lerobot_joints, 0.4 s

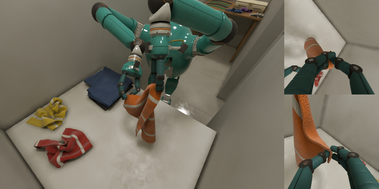R joints 149 49 -103 102 -128 56 -23, 657 34 1082, 87 24 -43, 42 -82 39, 0, tips 0 -11 147, 12 5 148, -12 6 147. L joints 154 48 -90 60 -91 100 68, 654 160 1195, 49 27 -83, 74 39 56, 0, tips 0 4 144, 12 2 144, -12 -8 147. Torso joints 366. Base. Camera 933 241 1490, -58 -29 -76, -46 89 2
{"right_j1.pos": 149.3, "right_j2.pos": 48.7, "right_j3.pos": -102.8, "right_j4.pos": 102.5, "right_j5.pos": -128.0, "right_j6.pos": 56.4, "right_j7.pos": -23.1, "right_grip.pos": 0, "right_thumb_x.pos": 0.0, "right_thumb_y.pos": -11.4, "right_thumb_z.pos": 146.6, "right_index_x.pos": 11.5, "right_index_y.pos": 4.7, "right_index_z.pos": 148.1, "right_middle_x.pos": -11.5, "right_middle_y.pos": 6.0, "right_middle_z.pos": 147.4, "left_j1.pos": 153.6, "left_j2.pos": 47.6, "left_j3.pos": -90.1, "left_j4.pos": 60.3, "left_j5.pos": -91.5, "left_j6.pos": 100.0, "left_j7.pos": 67.5, "left_grip.pos": 0, "left_thumb_x.pos": 0.0, "left_thumb_y.pos": 4.0, "left_thumb_z.pos": 143.6, "left_index_x.pos": 11.5, "left_index_y.pos": 2.2, "left_index_z.pos": 143.7, "left_middle_x.pos": -11.5, "left_middle_y.pos": -8.0, "left_middle_z.pos": 147.2, "t1.pos": 365.5, "forward.pos": 0.0, "left.pos": 0.0, "turn_left.pos": 0.0}

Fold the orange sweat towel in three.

{"right_j1.pos": 153.4, "right_j2.pos": 50.1, "right_j3.pos": -103.2, "right_j4.pos": 99.5, "right_j5.pos": -113.1, "right_j6.pos": 58.0, "right_j7.pos": -44.4, "right_grip.pos": 0, "right_thumb_x.pos": 0.0, "right_thumb_y.pos": 19.6, "right_thumb_z.pos": 128.0, "right_index_x.pos": 11.5, "right_index_y.pos": -20.4, "right_index_z.pos": 133.5, "right_middle_x.pos": -11.5, "right_middle_y.pos": -17.4, "right_middle_z.pos": 134.2, "left_j1.pos": 153.8, "left_j2.pos": 49.6, "left_j3.pos": -91.4, "left_j4.pos": 65.0, "left_j5.pos": -89.5, "left_j6.pos": 97.0, "left_j7.pos": 64.0, "left_grip.pos": 0, "left_thumb_x.pos": 0.0, "left_thumb_y.pos": -19.7, "left_thumb_z.pos": 128.2, "left_index_x.pos": 11.5, "left_index_y.pos": 16.4, "left_index_z.pos": 134.8, "left_middle_x.pos": -11.5, "left_middle_y.pos": 15.4, "left_middle_z.pos": 134.6, "t1.pos": 366.1, "forward.pos": 0.0, "left.pos": 0.0, "turn_left.pos": 0.0}
